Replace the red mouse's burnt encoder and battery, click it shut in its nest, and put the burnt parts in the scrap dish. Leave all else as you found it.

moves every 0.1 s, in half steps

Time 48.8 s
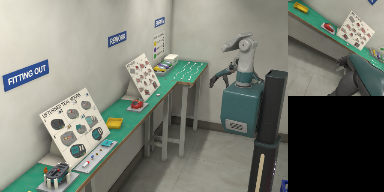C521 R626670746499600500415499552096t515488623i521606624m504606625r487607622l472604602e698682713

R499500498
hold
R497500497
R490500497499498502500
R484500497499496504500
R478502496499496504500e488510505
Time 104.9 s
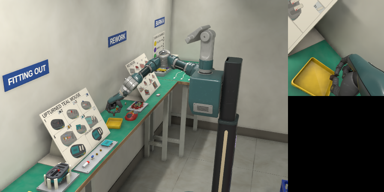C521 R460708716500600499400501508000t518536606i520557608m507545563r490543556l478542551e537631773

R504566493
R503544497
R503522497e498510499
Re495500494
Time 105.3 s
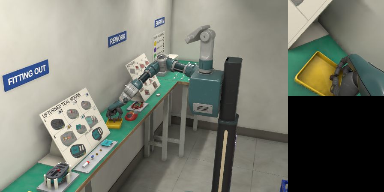C521 R460716715500600499400500508000t518536606i520557608m507545563r490543556l478542551e535637773

hold
hold
hold
Rt502514493i502483488
Rt501507497i500491495
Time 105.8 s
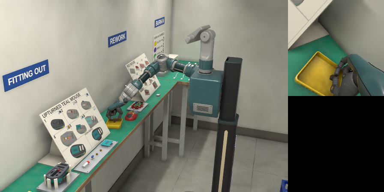C521 R460716715500600499400500508000t518536606i520557608m507545563r490543556l478542551e535637772

Rt500500499i500499500
Rt500499500i501501500
Rt500498500i501502500
Rt500498501i500503500
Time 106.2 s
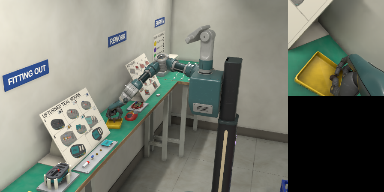C521 R460716715500600499400500508002t518534606i520559609m507545563r490543556l478542551e535637772

Rt500497501i500503499
Rt500497500i500505499m500500502r500499501l500499501
Ri499504500m500499506r500499502l500500503
Ri499502500r500498506l501498505
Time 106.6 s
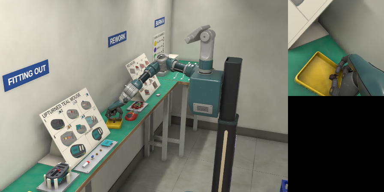C521 R460716715500600499400500508008t517531606i519563608m507544566r490542557l478541552e535637772

Ri499500500m500500506r500499504l500499503
R502494499i499500500m500500505l501498503
R502482499m500500504r500500502l501499503
R501464498m500500503
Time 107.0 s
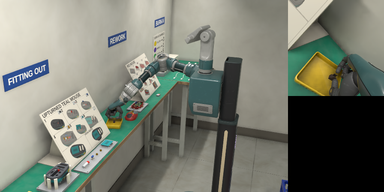C521 R460714715500600499400500508008t517531606i518564608m507544573r490541561l479539557e536636773

R501448498r500500502
R501444517500506500500r500500502l500500502
R502446549500518500500r500500502e523468519
R502462578500528500500r500500502l500500501e531476528
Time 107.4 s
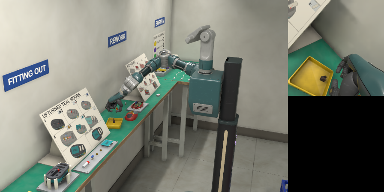C521 R460703720500600499401500514008t517531606i518564608m507544574r490541564l479539560e539630775

R502480592500532500500e533490531
R502494599500534500500e533500531
R502500599502536501500r500500501e528500525
R502502599502536501500
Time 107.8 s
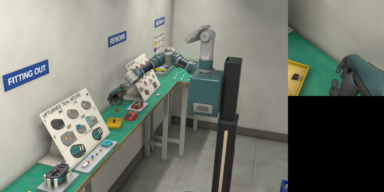C521 R460701741500600499408500538008t517531606i518564608m507544574r490541566l478539560e546628782

R502502599502536501500
R503514588500532500500
R503530568500524500500
R503530538500516500500e499512502
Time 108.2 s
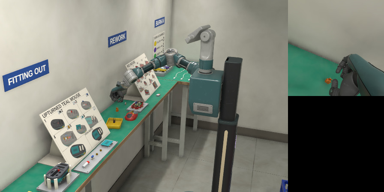C521 R460705760499600499419500559008t517531606i518564608m507544574r490540566l479539560e550631786

R502514515e495500496
Re497498497
hold
R501498496
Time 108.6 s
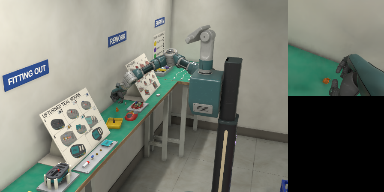C521 R460707763499600499421500561008t517531606i518564608m507544574r490540566l479539560e550631786

R502512494502498499500
R503536490502496499500
R503548490500496500500
R504542495500498500500
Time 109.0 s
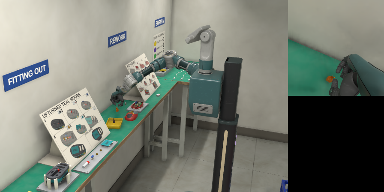C521 R461712762500600500420500560008t517531606i518564608m507544574r490540566l479539560e549634785

R502526499
hold
hold
hold
Rt500505500i500495500
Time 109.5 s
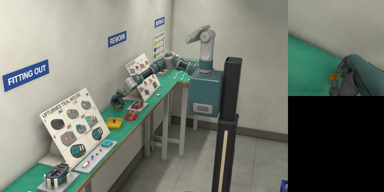C521 R461716762500600500419500559008t517531606i518564608m507544574r490540566l479539560e548636785

hold
Ri501495500
Ri501495500
Rt500501500i501495500
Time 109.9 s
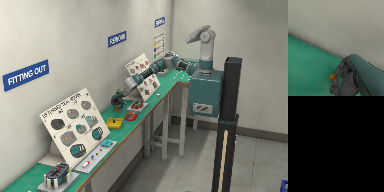C521 R461716762500600500419500559001t517535606i519558608m507544574r490540566l479539560e548636785

Rt500497500i500499499
R501500496t500500499i500498498m500500499r500500499l500500499
Rt501504497i501496497m500500497r500500497l501500497
Ri501495497
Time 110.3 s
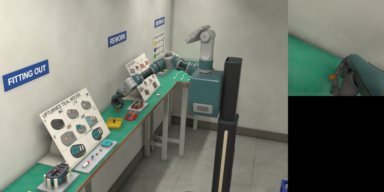C521 R461716761500600500419500559001t518534606i519556607m507544573r490540565l479539559e548636785

Rt501505498i501494497m500500497r500500497l501501497
R501492498t500505498m500500497r500500497l501501497
R501480498t500503499i501495498m500500497
R502458501499500502500t500502499i501497499m500500497r500500497l500500498
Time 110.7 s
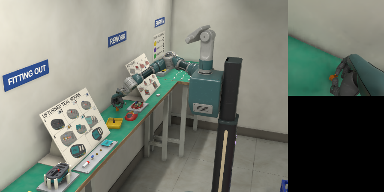C521 R461715761500600500419500559001t518534606i519556608m507544569r490540561l479540555e549636785

R502434499i500497499m500500497r500501498l500501498
R501436498e510470503
R501466498l500501500e502480499
hold
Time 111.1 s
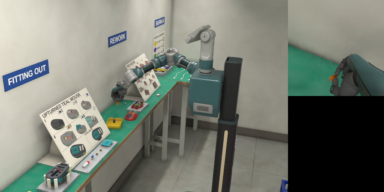C521 R461704762499600500419500559001t518534606i519556608m507544566r490541559l479541553e551630786

R501500498
hold
R515492506498496499500
R539482522498490501500
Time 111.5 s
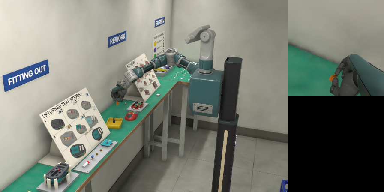C521 R462704762500600499419500558000t518534606i519556608m507544566r490541559l479541554e552630787

R563480540497484503500
R578488553497482503500
R583496556497482503500i501496498m500500501e607506547
R584500554497484503500i501497498
